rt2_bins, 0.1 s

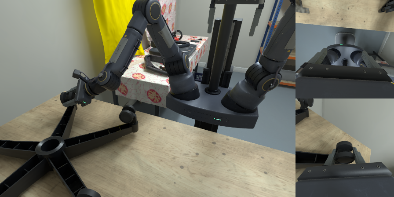R 515 -540 82, 25 -86 -45, -78 -45 43, 49. L 308 30 361, 0 0 -100, 0 -100 0, 110. Camera 933 47 463, -77 -38 -52, -43 90 -1

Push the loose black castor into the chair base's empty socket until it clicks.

0 129 129 130 127 131 128 165 128 128 128 128 128 128 0
